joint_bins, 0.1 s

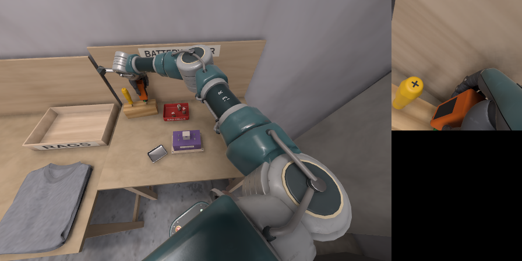R joints 91 16 -107 50 -113 61 -108, 770 -122 175, -1 2 -100, 90 -44 -2, 40, tips 15 18 124, 21 73 125, 4 73 126, -12 73 122, -28 74 109. Torso joints 801. Base. Head -35 56. Camera 114 -43 650, 46 -32 -83, -57 -82 0

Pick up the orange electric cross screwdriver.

128 128 128 128 128 128 128 65 128 133 127 128 126 128 128 128 128 128 127 128 128 128 128 128 128 128 128 128 128
